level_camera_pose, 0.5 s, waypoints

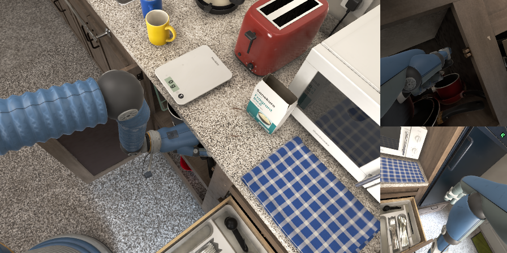R -3 537 -146, 0 100 0, 99 0 -15, 154, tips 26 -17 196, 37 167 199, 7 168 200, -22 168 194. L 89 1080 417, 58 82 4, -76 56 -33, 0, tips 105 -154 126, 40 -84 126, 9 -85 128, -21 -78 122. Camera 1237, 2 90 44, 100 -3 0
R499634214500600500599500485154t500500500i500500500m500500500r500500500 L522770354558582504424556467000t500500500i500500500m500500500r500500500

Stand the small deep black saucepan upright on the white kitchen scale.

L492767336557582505423555468000t501501501m500500499r500499498
